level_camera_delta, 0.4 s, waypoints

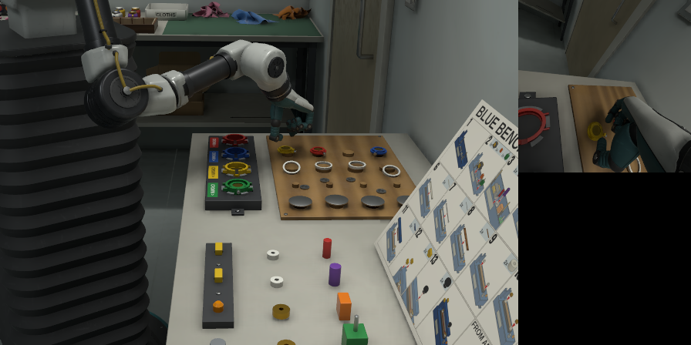R 73 514 1392, -1 100 -1, 66 2 75, 17, tips 17 24 107, 17 69 108, 6 43 74, -10 40 66, -21 39 60. Base. Camera 551, 1 39 92, 100 -2 0

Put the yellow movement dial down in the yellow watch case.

R503510507500489499501i500499500m500500500r500500500l500500500 B500500500
